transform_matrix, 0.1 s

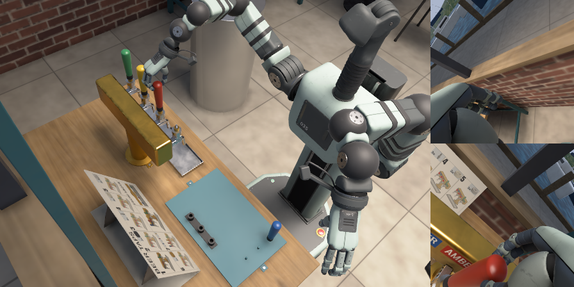R 471 -414 386, 0 1 -100, 99 -14 0, 24, tips 12 21 104, 20 59 105, 5 57 105, -9 36 47. L 497 301 543, 1 0 -100, -66 -75 -1, 81, tips 13 10 103, 18 -89 104, 3 -89 105, -11 -90 102. Base. Camera 862 337 1237, -39 -43 -81, -80 60 7
right matrix: 0.136 0.991 -0.004 0.471 0.991 -0.136 0.006 -0.414 0.005 -0.005 -1.000 0.386; gripper: 0.024; thumb: 0.012 0.021 0.104; index: 0.020 0.059 0.105; middle: 0.005 0.057 0.105; ring: -0.009 0.036 0.047
left matrix: 0.750 -0.661 0.009 0.497 -0.661 -0.750 0.000 0.301 0.007 -0.006 -1.000 0.543; gripper: 0.081; thumb: 0.013 0.010 0.103; index: 0.018 -0.089 0.104; middle: 0.003 -0.089 0.105; ring: -0.011 -0.090 0.102
base: 0.000 0.000 0.000

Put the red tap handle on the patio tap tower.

right matrix: 0.606 0.795 -0.002 0.470 0.795 -0.606 0.008 -0.414 0.005 -0.006 -1.000 0.381; gripper: 0.009; thumb: 0.015 0.030 0.102; index: 0.019 0.053 0.104; middle: 0.005 0.055 0.104; ring: -0.009 0.035 0.047
left matrix: 0.750 -0.661 0.008 0.498 -0.661 -0.750 -0.001 0.301 0.007 -0.005 -1.000 0.542
